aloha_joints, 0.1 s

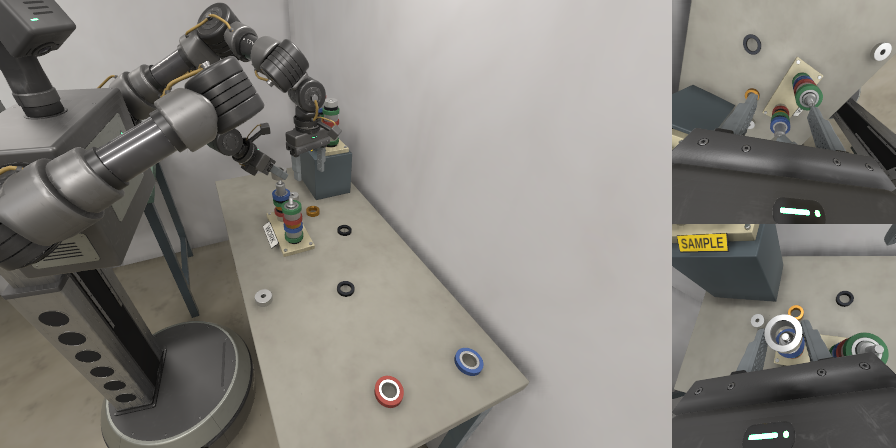R joints 114 -13 -103 109 -68 -29 4, 488 140 195, 62 34 -71, 48 -88 0, 47. L joints 122 -2 -118 74 -71 39 -76, 570 39 242, 0 0 -100, -87 -49 1, 71. Torso joints 698. Base. Camera 457 -729 667, 19 76 -62, 97 -23 1
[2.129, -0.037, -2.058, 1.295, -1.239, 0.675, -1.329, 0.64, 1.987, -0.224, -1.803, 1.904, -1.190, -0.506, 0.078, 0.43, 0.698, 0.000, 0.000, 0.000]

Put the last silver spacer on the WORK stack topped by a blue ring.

[2.129, -0.036, -2.057, 1.296, -1.238, 0.675, -1.328, 0.64, 1.956, -0.233, -1.825, 1.896, -1.179, -0.540, 0.071, 0.34, 0.698, 0.000, 0.000, 0.000]
